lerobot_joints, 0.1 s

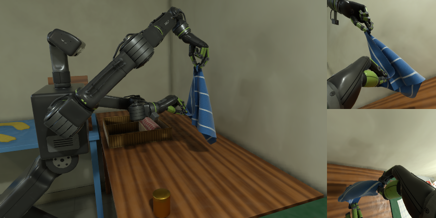R joints 132 7 -97 49 87 -102 65, 572 -95 438, 1 0 -100, 87 -49 0, 0, tips 16 41 123, 23 54 125, 6 53 124, -10 43 56, -22 42 51. L joints 77 1 -85 106 -17 -113 81, 521 -60 234, 81 14 -56, -56 -10 -83, 0, tips 15 -40 126, 24 -48 125, 7 -49 126, -10 -43 56, -22 -42 51. Torso joints 314. Base. Camera 135 -969 488, 29 93 -24, 95 -31 -2
{"right_j1.pos": 131.7, "right_j2.pos": 6.6, "right_j3.pos": -97.5, "right_j4.pos": 48.7, "right_j5.pos": 87.2, "right_j6.pos": -101.6, "right_j7.pos": 64.7, "right_grip.pos": 0, "right_thumb_x.pos": 15.9, "right_thumb_y.pos": 40.6, "right_thumb_z.pos": 122.8, "right_index_x.pos": 23.0, "right_index_y.pos": 54.0, "right_index_z.pos": 124.8, "right_middle_x.pos": 6.3, "right_middle_y.pos": 53.3, "right_middle_z.pos": 124.2, "right_ring_x.pos": -9.9, "right_ring_y.pos": 42.5, "right_ring_z.pos": 55.7, "right_little_x.pos": -21.8, "right_little_y.pos": 41.6, "right_little_z.pos": 50.8, "left_j1.pos": 77.4, "left_j2.pos": 0.9, "left_j3.pos": -85.3, "left_j4.pos": 106.1, "left_j5.pos": -17.4, "left_j6.pos": -113.2, "left_j7.pos": 80.7, "left_grip.pos": 0, "left_thumb_x.pos": 15.1, "left_thumb_y.pos": -40.1, "left_thumb_z.pos": 125.8, "left_index_x.pos": 24.1, "left_index_y.pos": -48.0, "left_index_z.pos": 125.0, "left_middle_x.pos": 6.7, "left_middle_y.pos": -49.5, "left_middle_z.pos": 126.2, "left_ring_x.pos": -9.7, "left_ring_y.pos": -42.9, "left_ring_z.pos": 55.9, "left_little_x.pos": -21.8, "left_little_y.pos": -41.7, "left_little_z.pos": 51.2, "t1.pos": 314.1, "forward.pos": 0.0, "left.pos": 0.0, "turn_left.pos": 0.0}

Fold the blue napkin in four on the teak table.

{"right_j1.pos": 132.3, "right_j2.pos": 13.7, "right_j3.pos": -96.5, "right_j4.pos": 62.1, "right_j5.pos": 89.0, "right_j6.pos": -100.5, "right_j7.pos": 67.9, "right_grip.pos": 0, "right_thumb_x.pos": 16.2, "right_thumb_y.pos": 46.0, "right_thumb_z.pos": 120.8, "right_index_x.pos": 22.4, "right_index_y.pos": 50.6, "right_index_z.pos": 123.6, "right_middle_x.pos": 6.1, "right_middle_y.pos": 50.5, "right_middle_z.pos": 123.0, "right_ring_x.pos": -10.0, "right_ring_y.pos": 42.8, "right_ring_z.pos": 55.4, "right_little_x.pos": -21.5, "right_little_y.pos": 41.6, "right_little_z.pos": 50.8, "left_j1.pos": 78.0, "left_j2.pos": 7.4, "left_j3.pos": -77.0, "left_j4.pos": 115.8, "left_j5.pos": -6.2, "left_j6.pos": -114.3, "left_j7.pos": 76.3, "left_grip.pos": 0, "left_thumb_x.pos": 15.4, "left_thumb_y.pos": -54.8, "left_thumb_z.pos": 121.2, "left_index_x.pos": 21.9, "left_index_y.pos": -42.5, "left_index_z.pos": 122.8, "left_middle_x.pos": 5.8, "left_middle_y.pos": -42.5, "left_middle_z.pos": 122.7, "left_ring_x.pos": -10.2, "left_ring_y.pos": -42.4, "left_ring_z.pos": 56.2, "left_little_x.pos": -21.3, "left_little_y.pos": -41.0, "left_little_z.pos": 51.4, "t1.pos": 314.2, "forward.pos": 0.0, "left.pos": 0.0, "turn_left.pos": 0.0}
